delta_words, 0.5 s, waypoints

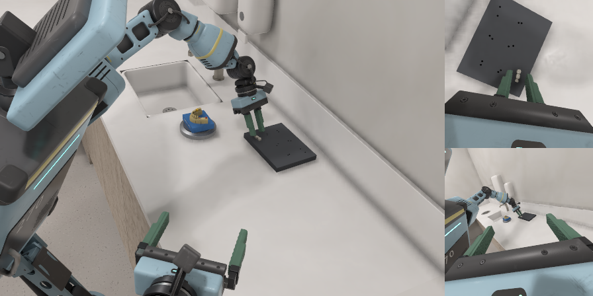R -6 517 475, 26 7 96, 97 -1 -26, 110. L 153 868 1240, 31 89 -35, -76 0 -65, 28. Base. Camera 917, 3 61 79, 100 -5 0

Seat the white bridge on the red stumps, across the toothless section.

R right 0 L right 4 down 15 near 4 tipaway 0 B500500500
